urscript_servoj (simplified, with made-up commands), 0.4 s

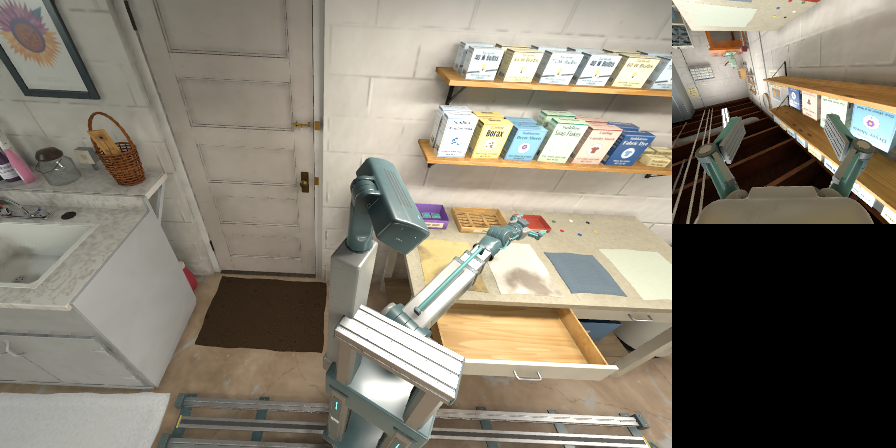R joints 22 108 32 33 -22 -27 25, 706 -303 1222, 85 -52 -12, 53 85 7, 96. Torso joints 597. Base. Camera -509 -13 1982, 66 36 -66, 50 -86 4
servoj([0.3796, 1.8869, 0.032, 0.033, -0.3793, -0.4702, 0.4286])
rq_move(0)
set_torso([0.597])
set_base([0.000, 0.000, 0.0000])

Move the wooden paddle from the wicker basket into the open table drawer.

servoj([0.2948, 1.9227, 0.030, 0.031, -0.6265, -0.5116, 0.5842])
set_base([0.000, 0.000, 0.0001])
